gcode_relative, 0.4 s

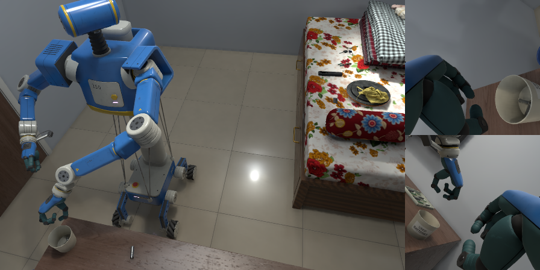R 497 -209 444, 53 32 -79, 67 41 62, 6, tips 17 32 106, 18 62 108, 6 43 74. L 680 4 421, 36 17 -92, -60 80 -8, 5, tips 17 -32 106, 18 -62 108, 7 -43 74. Base. Camera 1022 736 1429, -65 -21 -73, -24 97 -6

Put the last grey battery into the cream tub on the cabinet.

T1 G91 G1 X0.0 Y0.0 Z0.0 A0.0 B0.0 C0.0 S6.1
T2 G91 G1 X-17.7 Y17.9 Z28.7 A-11.3 B10.0 C4.8 S4.8
